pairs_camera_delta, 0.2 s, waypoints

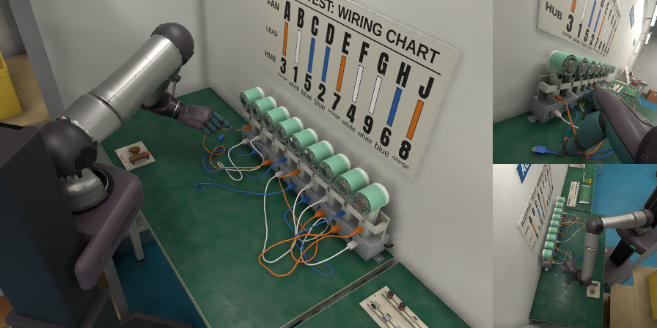R -90 -115 1368, 55 48 68, 77 0 -63, 64, tips 15 -7 124, 15 101 125, 7 43 74, -10 40 66, -21 39 60. Base. Camera 901, 1 -75 -66

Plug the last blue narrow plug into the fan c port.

position x=-4 y=-6 z=+7 rotation rx=+0.4 ry=-3.0 rz=+1.2 grip=-9 thumb thumb_x=+0 thumb_y=+11 thumb_z=+0 index index_x=+0 index_y=-11 index_z=+0 middle middle_x=+0 middle_y=+0 middle_z=+0 ring ring_x=+0 ring_y=+0 ring_z=+0 little little_x=+0 little_y=+0 little_z=+0
